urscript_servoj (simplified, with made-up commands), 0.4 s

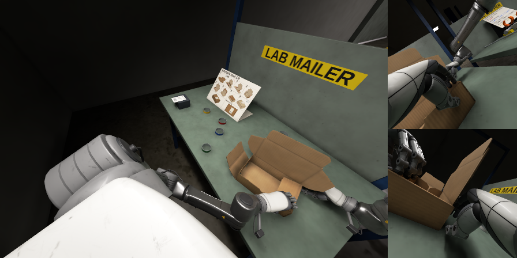R joints 39 36 -38 57 132 -63 -92, 664 -163 893, 7 62 -78, 18 76 62, 29, tips 15 28 134, 25 73 135, 6 74 135, -11 74 131. L joints 15 16 -67 99 -44 -37 68, 490 -127 921, 48 -36 -80, -64 48 -60, 35, tips 15 -26 135, 26 -79 136, 7 -76 136, -11 -75 131. Torso joints 865. Base. Camera 112 54 1566, 51 48 -72, 69 -73 0
right: servoj([0.6863, 0.6322, -0.6590, 0.9907, 2.3048, -1.0971, -1.6062])
right: rq_move(183)
right: set_thumb([0.015, 0.028, 0.134])
right: set_index([0.025, 0.073, 0.135])
right: set_middle([0.006, 0.074, 0.135])
right: set_ring([-0.011, 0.074, 0.131])
left: servoj([0.2575, 0.2769, -1.1689, 1.7362, -0.7631, -0.6532, 1.1918])
left: rq_move(169)
left: set_thumb([0.015, -0.026, 0.135])
left: set_index([0.026, -0.079, 0.136])
left: set_middle([0.007, -0.076, 0.136])
left: set_ring([-0.011, -0.075, 0.131])
set_torso([0.865])
set_base([0.000, 0.000, 0.0000])

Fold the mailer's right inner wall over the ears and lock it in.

right: servoj([0.6903, 0.6281, -0.6575, 0.9801, 2.3043, -1.1026, -1.6101])
right: set_thumb([0.014, 0.028, 0.134])
right: set_index([0.025, 0.074, 0.136])
left: servoj([0.2522, 0.2770, -1.1592, 1.7003, -0.7684, -0.6319, 1.2034])
left: rq_move(203)
left: set_thumb([0.014, -0.026, 0.134])
left: set_index([0.024, -0.071, 0.135])
left: set_middle([0.007, -0.074, 0.136])
left: set_ring([-0.011, -0.076, 0.131])
set_base([0.000, 0.000, -0.0001])
